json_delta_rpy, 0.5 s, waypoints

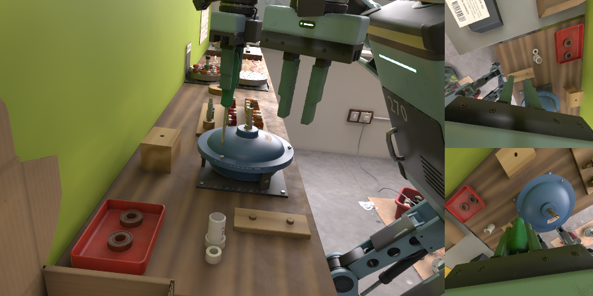R 491 54 238, 0 0 -100, -38 -93 0, 27. L 399 267 259, 1 -1 -100, 87 -50 1, 22. Base. Camera 484 689 387, 1 -91 -42, -99 -5 9

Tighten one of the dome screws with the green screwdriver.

{"right": {"position": {"x": -1.2, "y": -1.2, "z": 4.9}, "rotation": {"roll": -0.1, "pitch": 0.0, "yaw": 61.6}, "grip": 0.00}, "left": {"position": {"x": -0.2, "y": 0.1, "z": -0.6}, "rotation": {"roll": 0.0, "pitch": 0.1, "yaw": 0.0}}}
